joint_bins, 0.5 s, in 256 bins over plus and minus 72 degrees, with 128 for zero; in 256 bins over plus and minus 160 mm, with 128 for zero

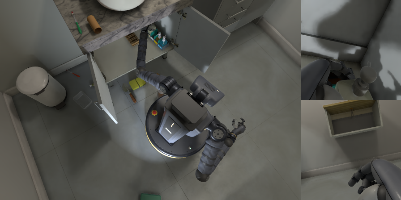R joints -56 23 25 139 31 -2 52, 357 -313 285, 74 49 -45, 67 -58 47, 22, tips 14 22 124, 15 73 125, 6 44 74, -10 40 66, -21 39 59. L joints -7 55 45 75 45 -47 67, 457 800 336, 82 -5 -57, -6 -100 0, 64, tips 15 -6 124, 24 -84 126, 7 -85 125, -10 -40 66, -21 -39 60. Torso joints 23. Base. Camera -373 -35 1621, 24 23 -94, 72 -69 1

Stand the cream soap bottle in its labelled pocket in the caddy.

128 128 128 128 128 128 128 57 128 128 128 128 128 128 128 128 128 128 128 128 128 128 128 129 128 128 129 126 126 130 121 129 116 126 127 134 128 128 134 127 128 128 123 129 128 125 128 128 128 128
